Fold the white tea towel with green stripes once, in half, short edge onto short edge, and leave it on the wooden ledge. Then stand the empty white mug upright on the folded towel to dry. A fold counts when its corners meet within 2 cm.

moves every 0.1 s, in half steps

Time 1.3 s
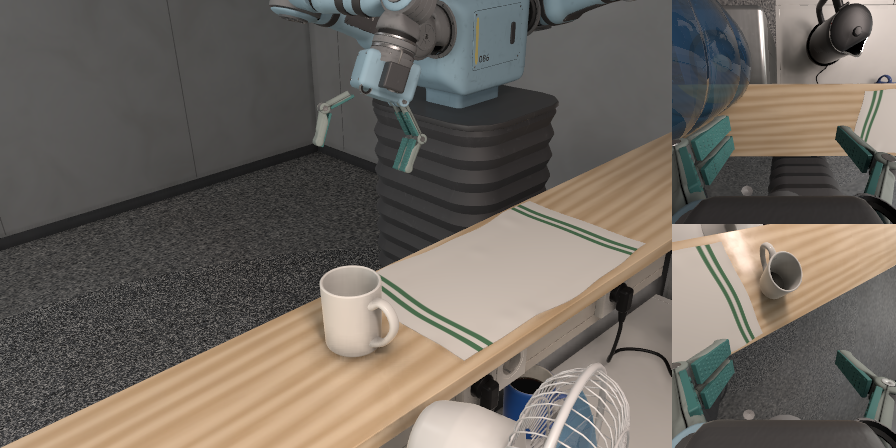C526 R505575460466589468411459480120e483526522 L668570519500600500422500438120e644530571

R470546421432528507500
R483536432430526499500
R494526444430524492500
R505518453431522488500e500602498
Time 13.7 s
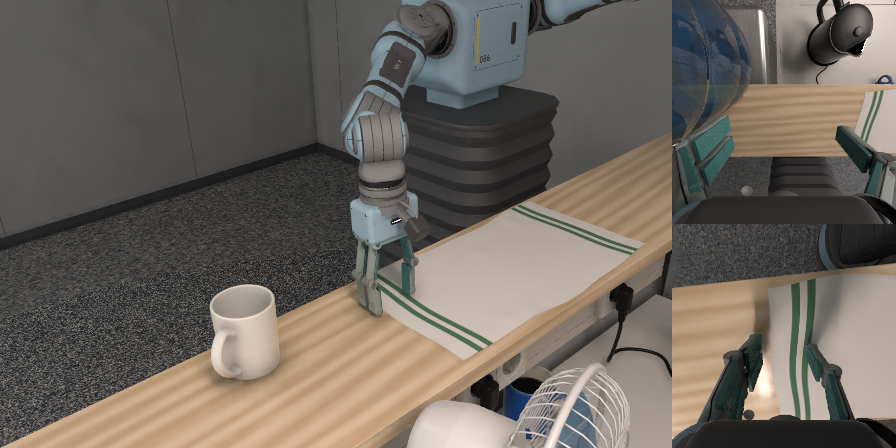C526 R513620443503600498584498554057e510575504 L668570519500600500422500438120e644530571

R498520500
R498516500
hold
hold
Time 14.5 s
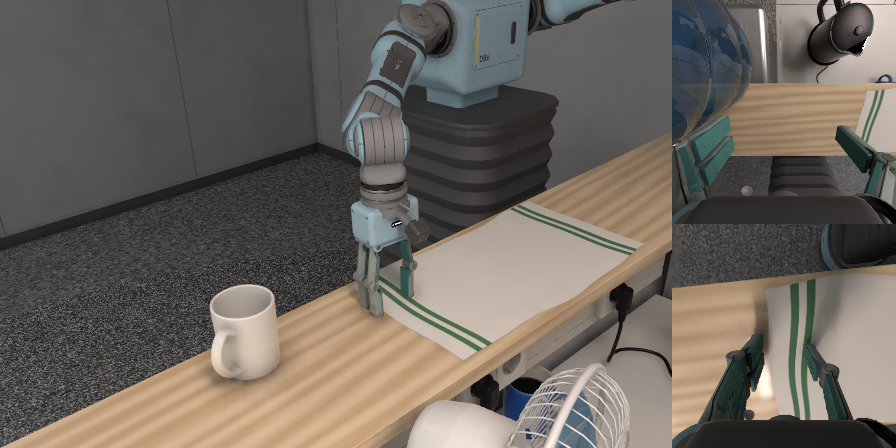C526 R513621444502600497584499554047e510575504 L668570520500600500422500438120e644530571

R500508498
R500508498500500500490
R500508498500500500490
R498508499500500500490
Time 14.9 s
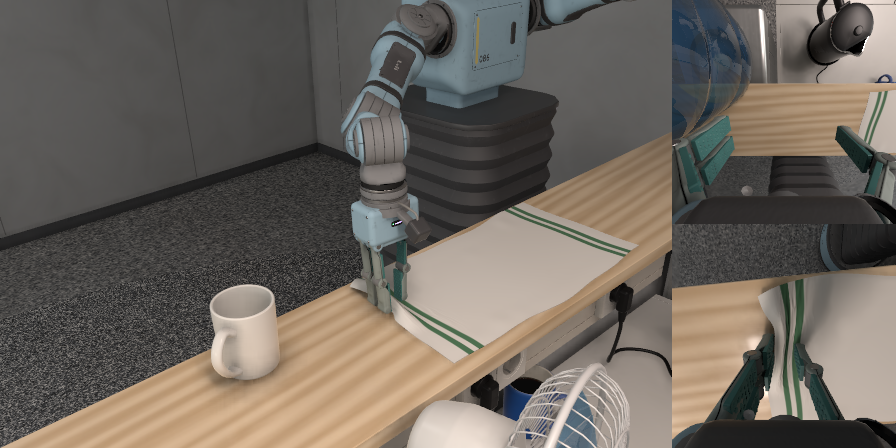C526 R513621444503600498584499554026e510575504 L668570520500600500422500438120e644530571

R497510497499500502490
R497510497499502502490
R497512497499502502492
R497510497497500505495
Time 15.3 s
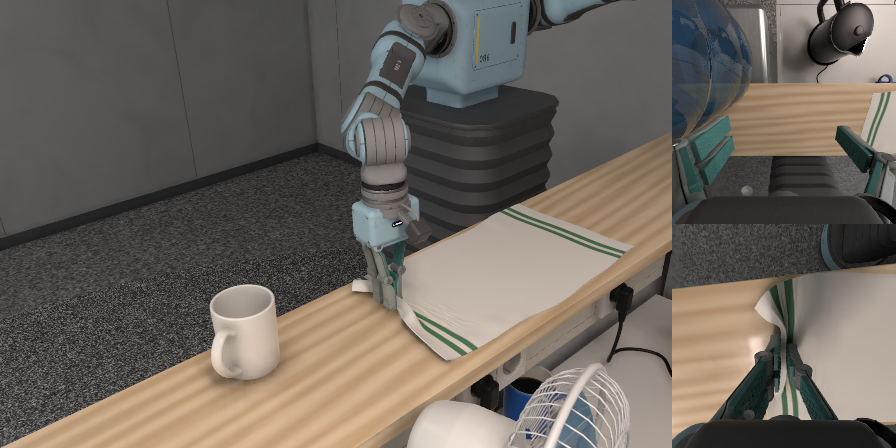C526 R513621444502600497584500554007e510576504 L668570520500600500422500438120e645530572

R490502492496500507500
R481494488494500510500
R464492478491500513500
R452494471486500518500
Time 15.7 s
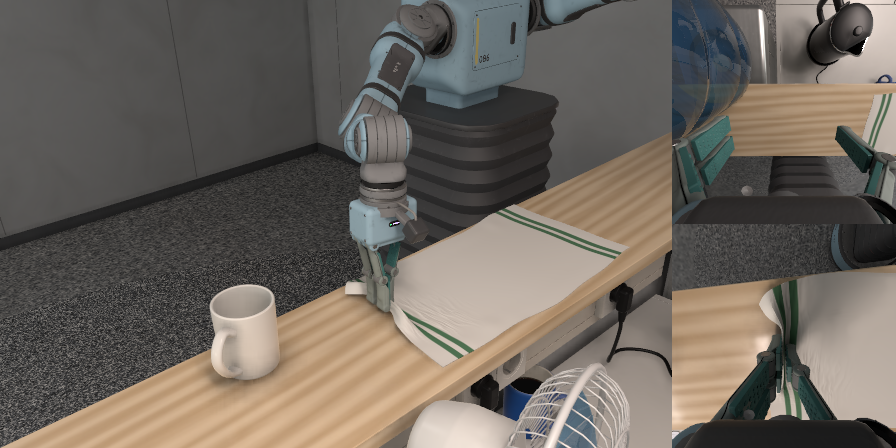C526 R509621441495600493584508554003e509576504 L668570519500600500422500438120e644530571

R440494465481500523500
R435494462478500526500
R431494461476500527500
R430494459476500527500
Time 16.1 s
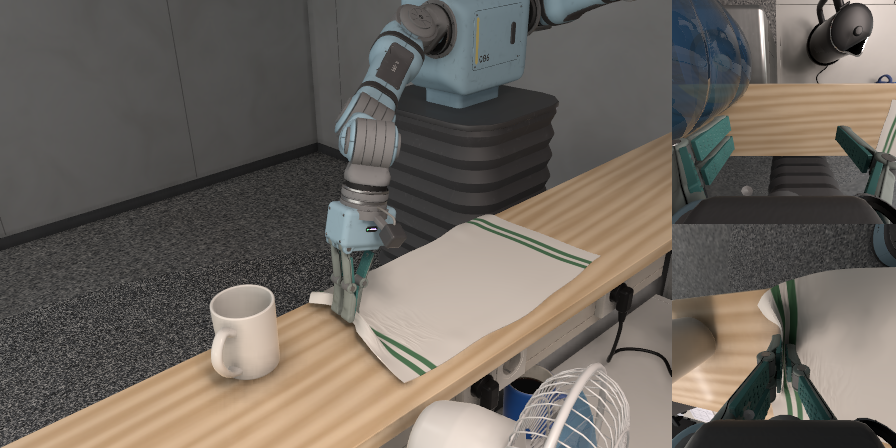C526 R496620434479596479581529551003e507576505 L668570519500600500422500438120e645530572

R433494461478500526500
R441494463480500526500
R454494470481500525500
R469494481486500520500
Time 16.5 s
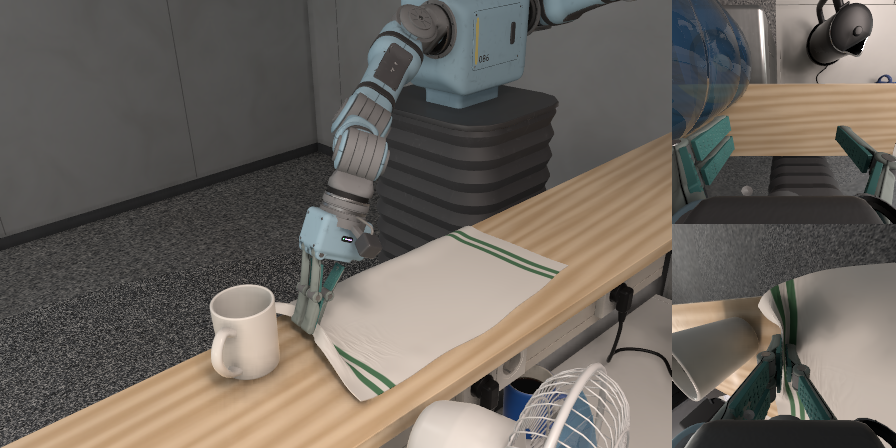C526 R484619427464587467575549546003e506576506 L668570519500600500422500438120e645530572

R483496490491500513500
hold
hold
hold
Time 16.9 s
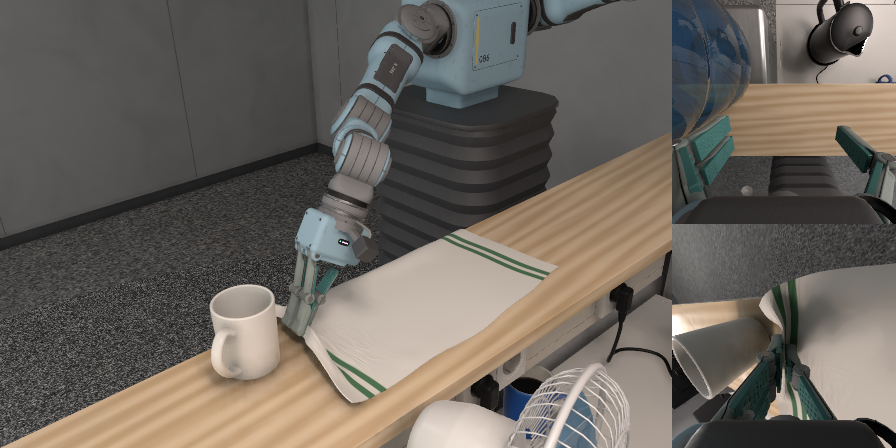C526 R482619425459584464572554544003e506577506 L668570519500600500422500438120e645530572

hold
hold
hold
R503482503492492510500
R511464510486484520500
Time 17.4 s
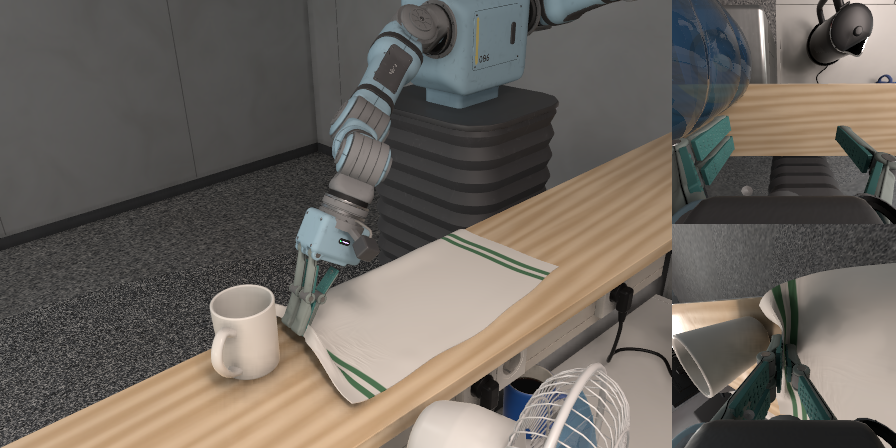C526 R482618425459583463571555544003e504578507 L668570519500600500422500438120e644530572

R524460523486486520500
R535464533489494513500
R548468544490498511500
R558476550492500510500
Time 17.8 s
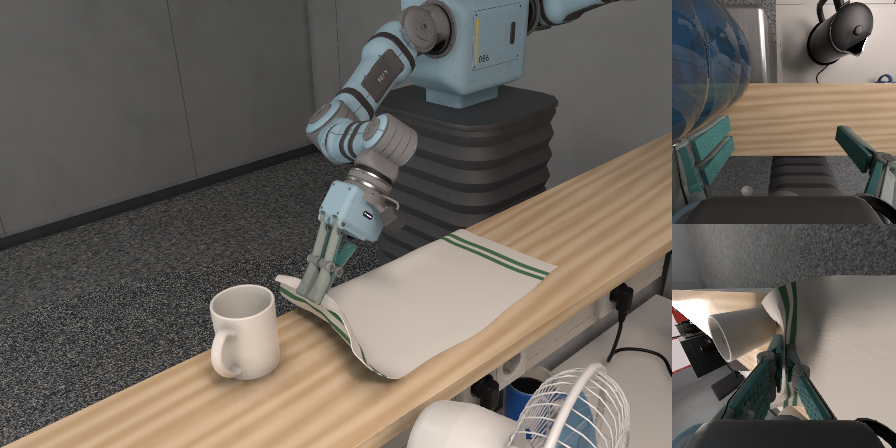C526 R487610430452573451560568543003e495581514 L668570519500600500422500438120e644530571

R565482554492500510500
R567488556492502510500
R568492559490502511500
R571498563488500511500
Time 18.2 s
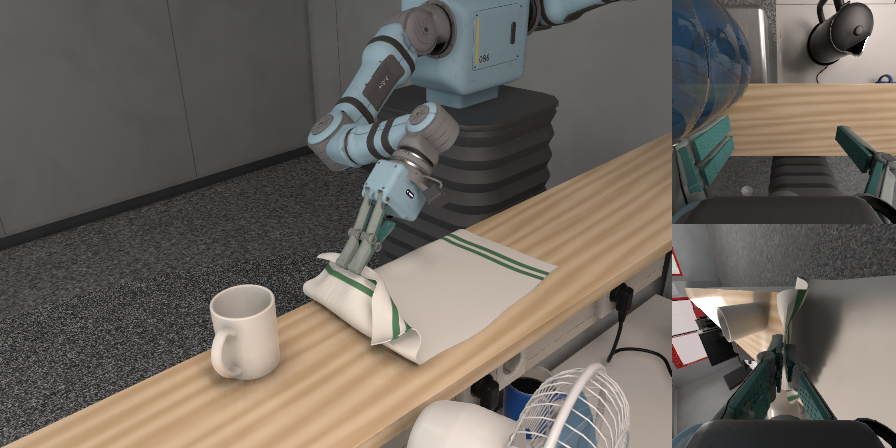C526 R503606443446564445553576537003e496588518 L668570519500600500422500438120e644530571

R573502562482500513500
R575504564478500512500
R576506566480502509500
R573506564485502508500
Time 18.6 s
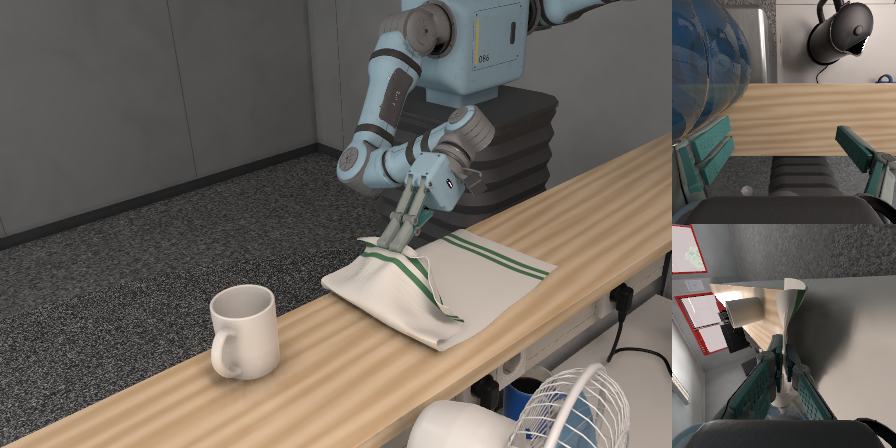C526 R518607457442551436547584526003e510606526 L668570519500600500422500438120e644530571

R571506563495504503500
R571508561502504500500
R568512558508502498500
R559512549510500500500
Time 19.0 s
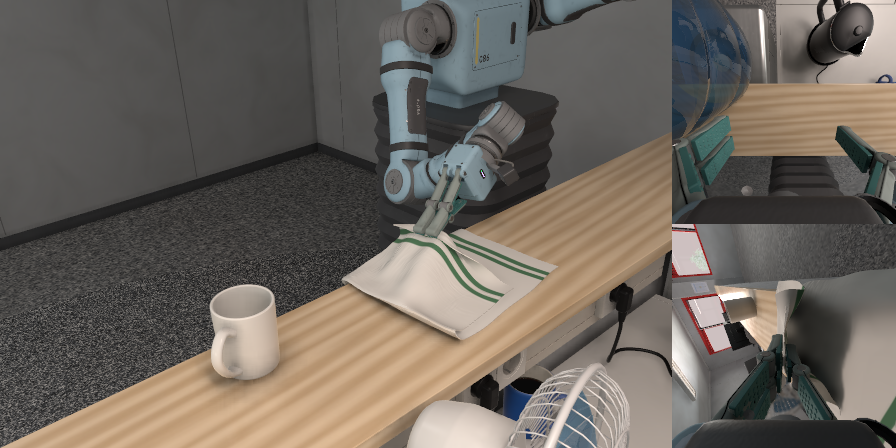C526 R533609469442551437547585525003e532617537 L668570519500600500422500438120e644530571

R539508532508502500500
hold
hold
hold
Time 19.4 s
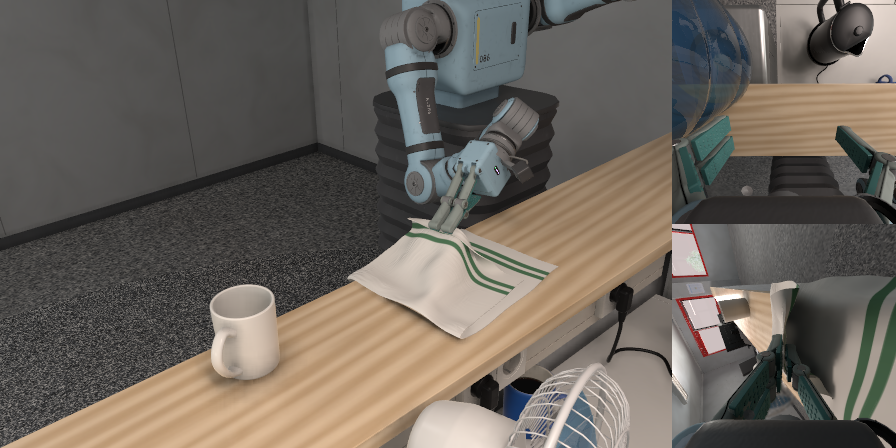C526 R538610473441553439547584528003e540619541 L668570519500600500422500438120e644530572

hold
hold
hold
hold
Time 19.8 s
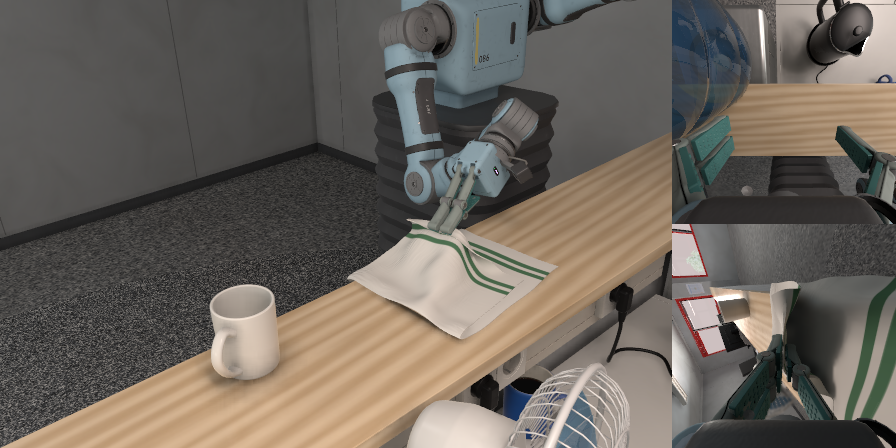C526 R538610473441553439547584528003e540619541 L668570519500600500422500438120e644530572

hold
hold
R513508518503500497500
R527516536506500492500
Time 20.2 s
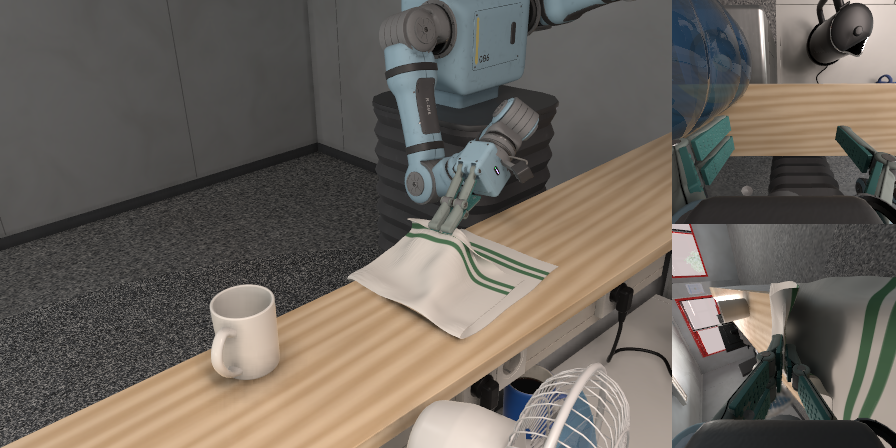C526 R539610474442554440548583529003e542619542 L668570519500600500422500438120e645530572

R538522553509500487500
R543524559511498485500
R543526557511498485500
R537524551510500483500
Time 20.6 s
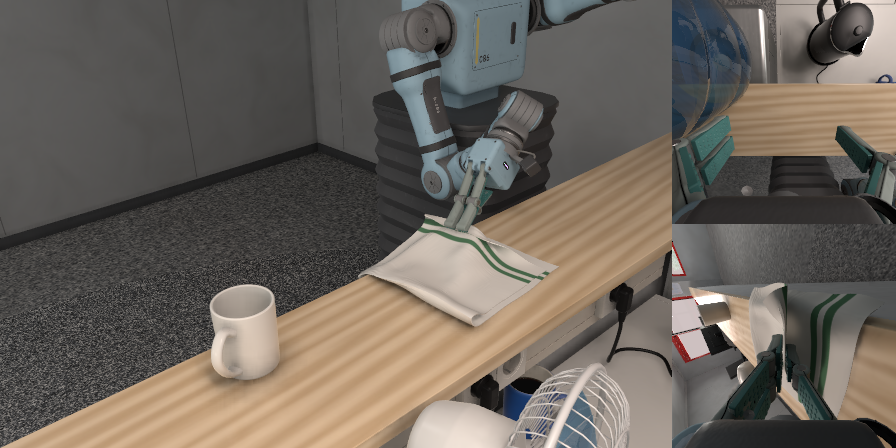C526 R547615485448564443555576535003e552620553 L668570519500600500422500438120e644530571

R526520539506500482500
R519516526502500483519
R513506518499498480500
R512494516494498475540
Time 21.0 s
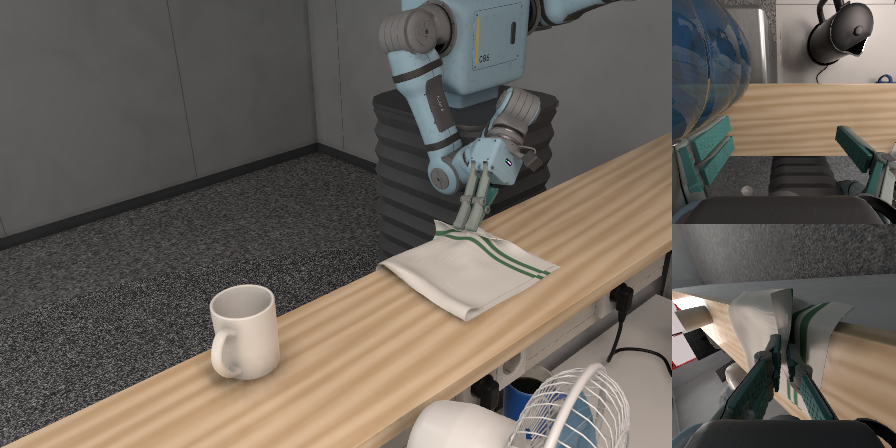C526 R552618492457571444564567536014e554621560 L668570519500600500422500438120e644530571

R515486513491496471531
R521486511490494469525
R534490506490492467500
R549490496491492465500
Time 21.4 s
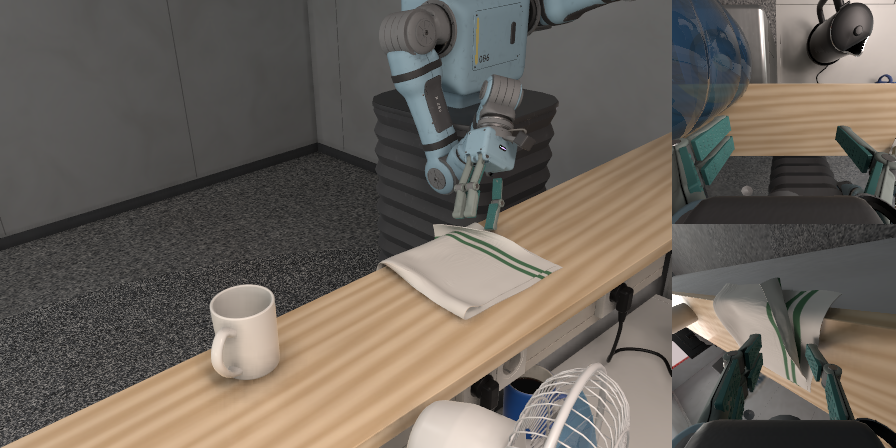C526 R556615494476574437576554535056e554621562 L668570519500600500422500438120e644530572

R562474483489492464500
R569454471487490464500
R569436461484490467500
R562430458483492473500
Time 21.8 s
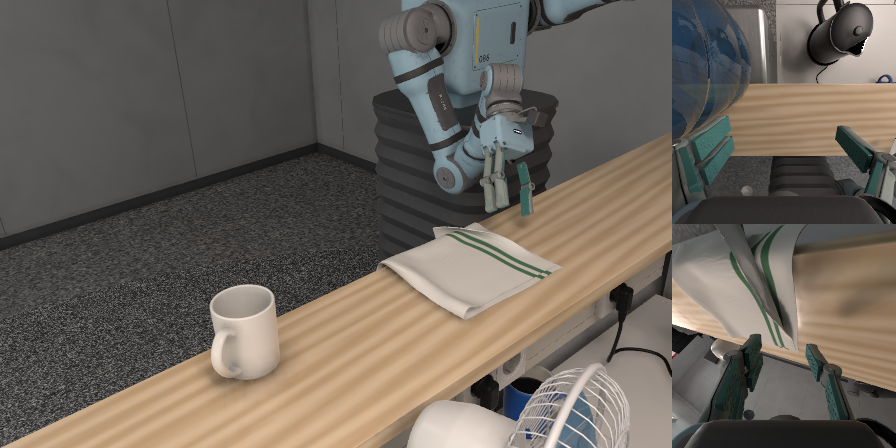C526 R570607489498571430585538536056e558619555 L668570519500600500422500438120e644530572

R538450470487496482500
R514480488
hold
hold
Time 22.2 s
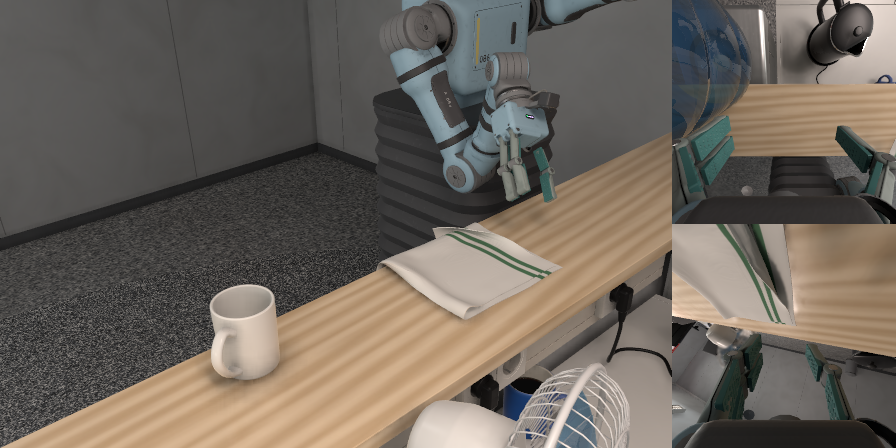C526 R575601485504567426588533535056e561616551 L668570519500600500422500438120e644530572

hold
hold
R499502488493474522488
R496504476488448542500
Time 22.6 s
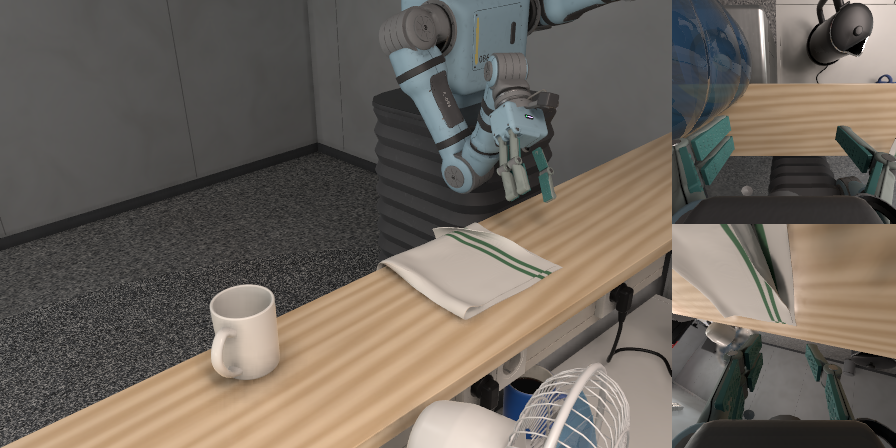C526 R575601484506566425583538540055e559617550 L668570519500600500422500438120e644530572

R494508475487434555500
R491510480489434554500
R488510486491434556500
R488510493493434555500
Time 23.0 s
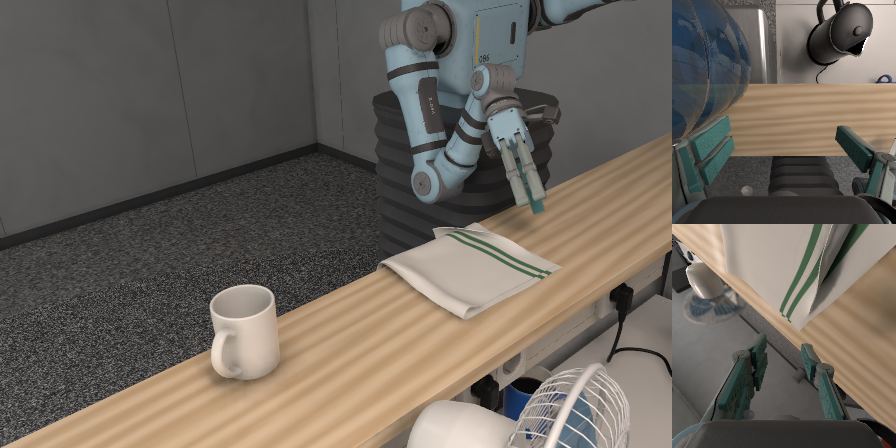C526 R573603480515564425537567564044e542619542 L668570519500600500422500438120e644530572

R489510497493434557500
R487510499493436557500
R486510503495434555500
R483508506495434555500
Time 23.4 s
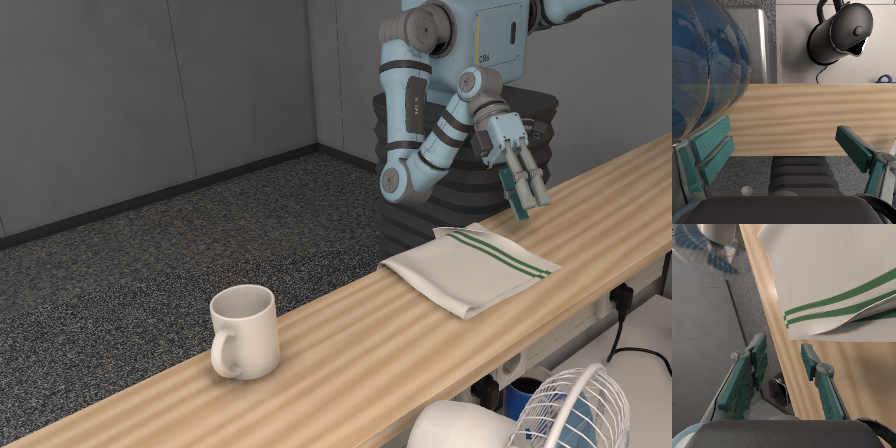C526 R571605479522568430476573564044e526615533 L668570519500600500422500438120e644530572

R480506509495432555500
R478506512497432554500
R477506514501432553500
R475506516501432553500
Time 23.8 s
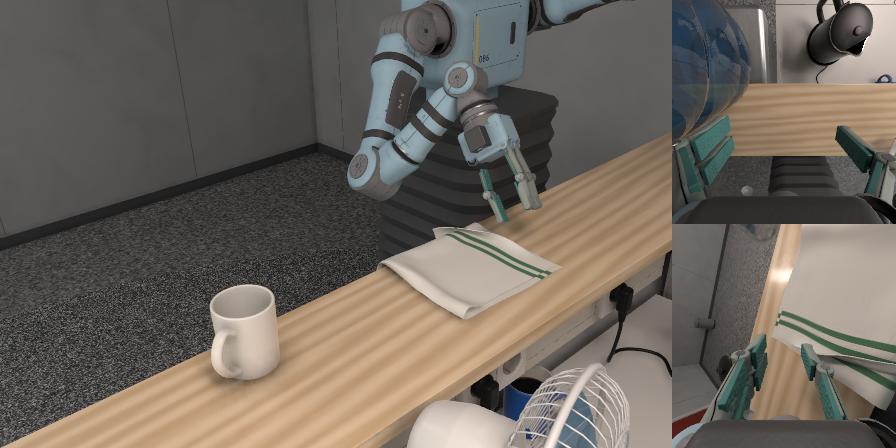C526 R566606481526576440425555537044e511606525 L668570519500600500422500438120e644530572

R474508519504430550500
R472510519508428548500
R465510519513426546500
R462510522517426543500
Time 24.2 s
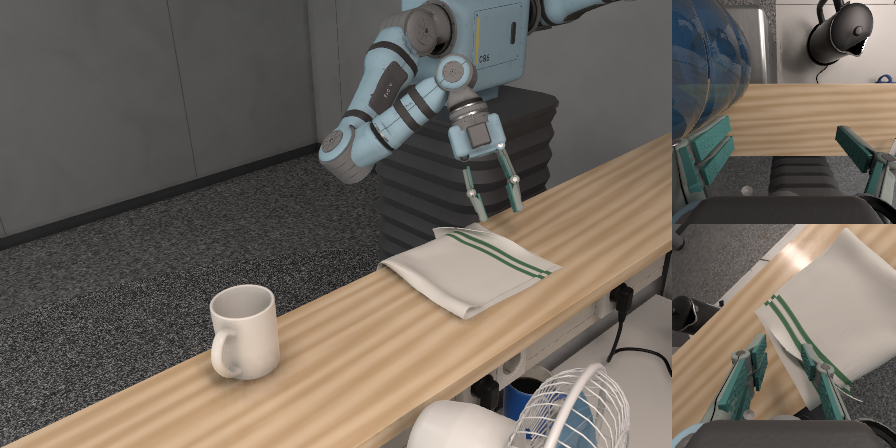C526 R561608485524585453404527499044e498593520 L668570519500600500422500438120e644530572

R460510522521426536500
R459508525526428529500
R461502524530432520500
R464498523531440511500
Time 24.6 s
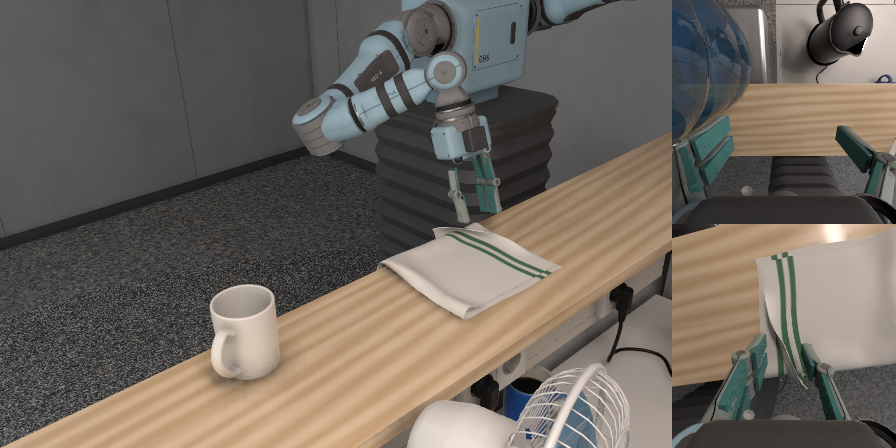C526 R553610489520596479412508452044e488578517 L668570519500600500422500438120e644530572

R479496515521464503500
R491498506508486500500
hold
hold
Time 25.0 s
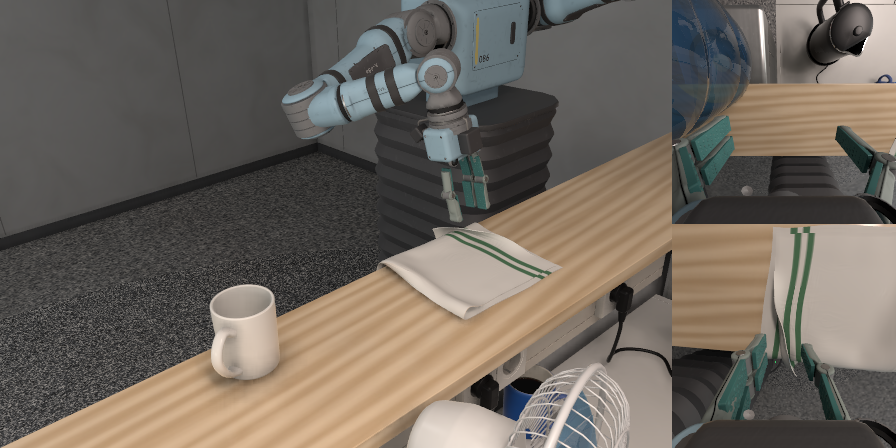C526 R549610492521598495425513435044e485572517 L668570519500600500422500438120e644530572

R500520502499502504500
R502538501498504507500
R502542501498506507500
R502534501498506507496
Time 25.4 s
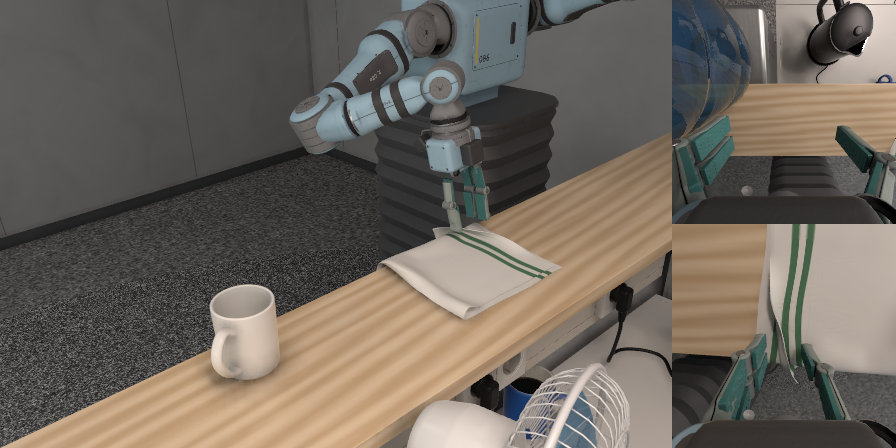C526 R550616492517598494423510437044e488580519 L668570519500600500422500438120e644530572

R500522502
R500510502499502502485
R500504502499500502500
R503502503498500500480
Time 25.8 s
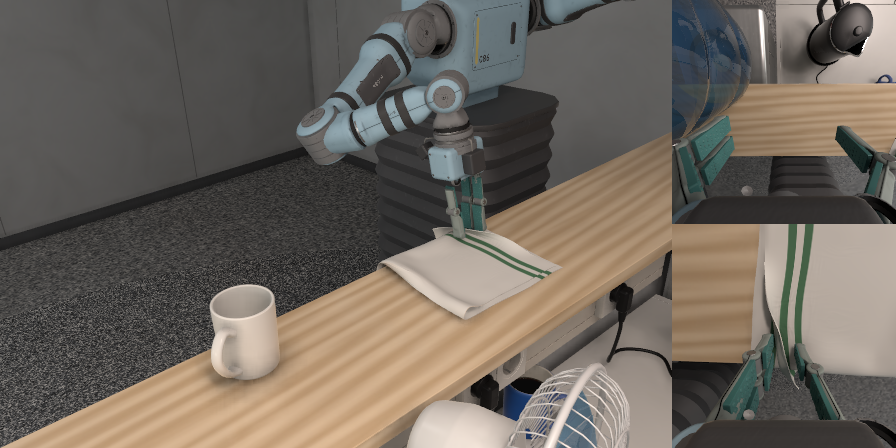C526 R550619492515599493422507438026e491585520 L668570519500600500422500438120e644530572

R503502503500500500500
R500502502500500500481
R500502500
R500500500
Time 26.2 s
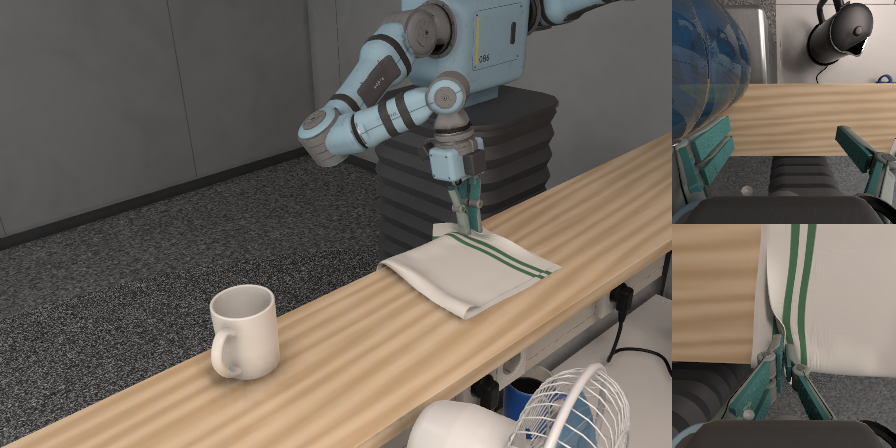C526 R550619493515599493422507438002e491586520 L668570519500600500422500438120e644530572

R502486500500498498500
R506472501497496495500
R511462501496496493500
R515460501494496493500
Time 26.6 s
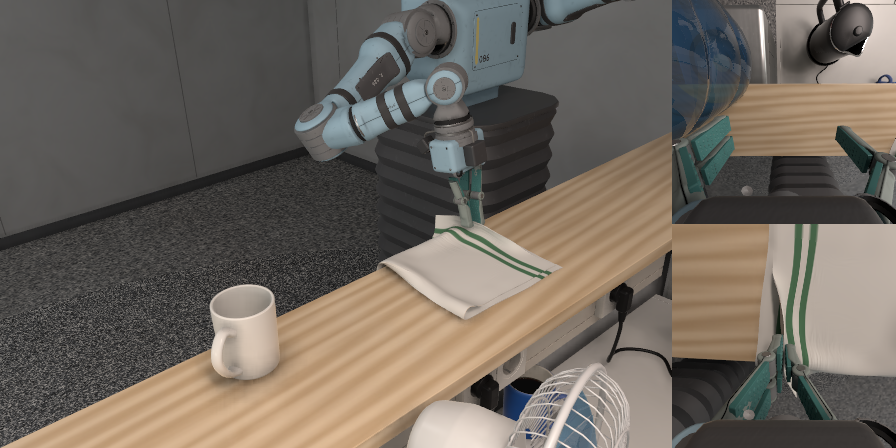C526 R551616493517598491423508436002e490582518 L668570519500600500422500438120e644530572

R519466502494496493500
R519476503496496493500
R513488503
R506496501
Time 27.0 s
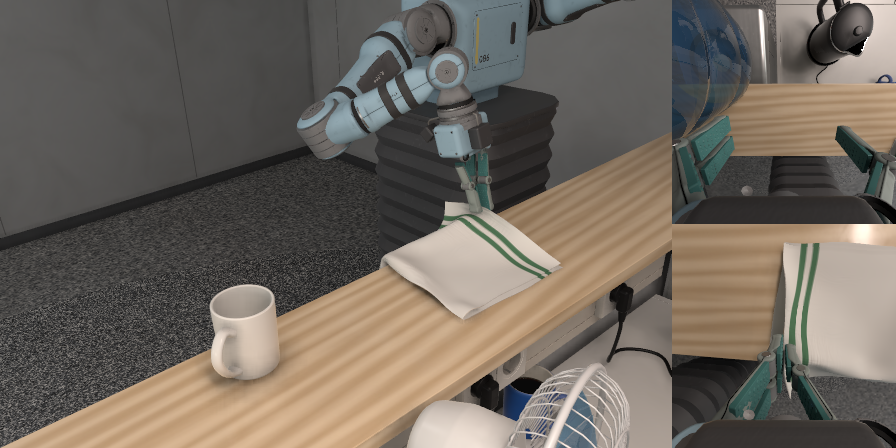C526 R554609493522597488425509434002e491581517 L668570519500600500422500438120e644530572

hold
R500500500498500500500
hold
hold
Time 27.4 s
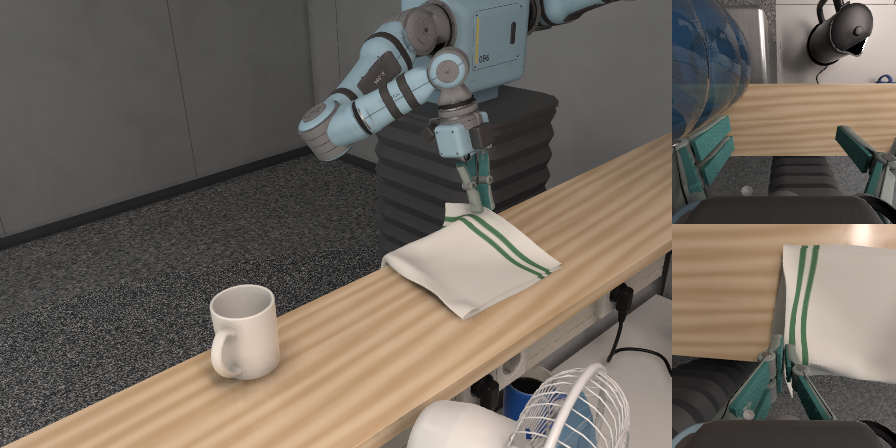C526 R555609493522597488425508434002e492582517 L668570519500600500422500438120e644530572

hold
R503514503
R506528507
R508536506502498500500
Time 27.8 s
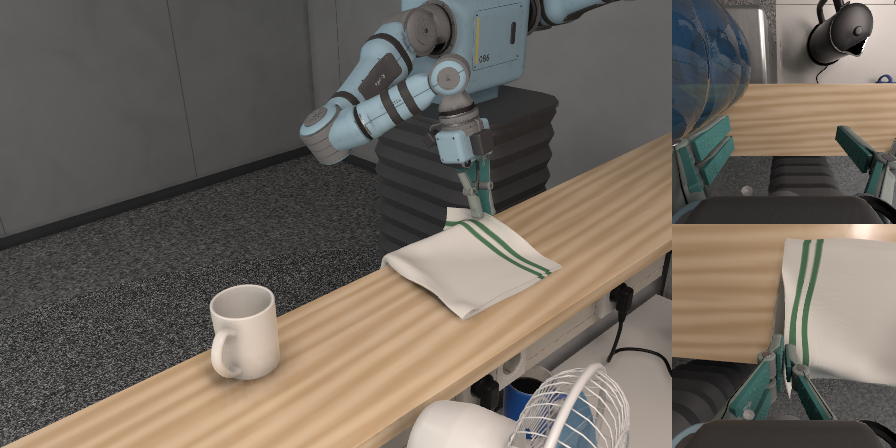C526 R555613494522597488425509434002e492584518 L668570519500600500422500438120e644530572

R508536506504498499500
R505530505
R503522503502502500513
R503512503
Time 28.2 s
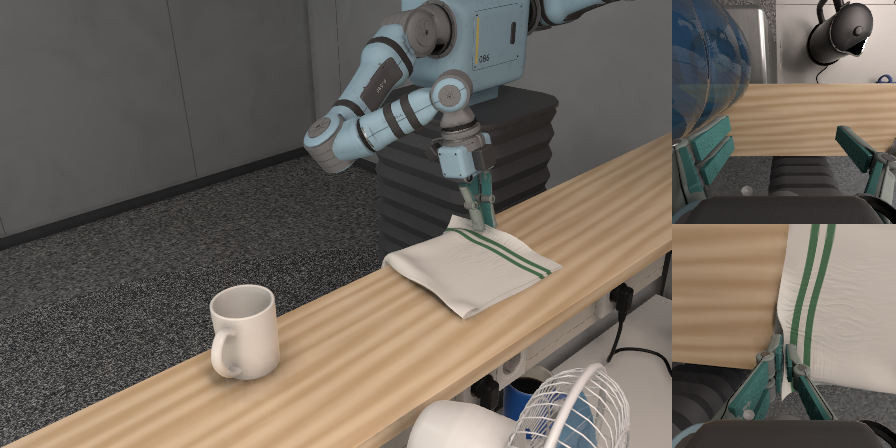C526 R556619494522597490426510434004e493589520 L668570519500600500422500438120e644530572

R500504502500500500500
hold
R502498501500500498511
R511496510503500495500
